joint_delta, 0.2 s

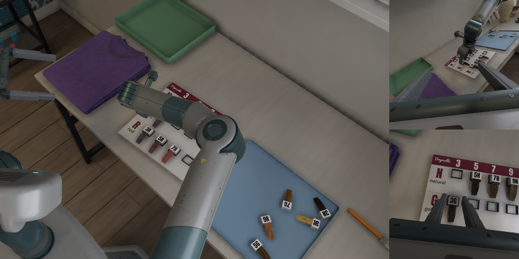R joints 99 -14 -107 85 -109 75 101, 605 224 44, 49 3 -87, 5 -100 0, 42. L joints -17 48 72 132 -67 85 -26, 371 457 258, 74 -58 -34, -65 -75 -14, 128. Torso joints 563. Base. Camera 100 -334 1103, 42 34 -84, 66 -75 2

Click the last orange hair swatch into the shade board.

R510502510501511506493500
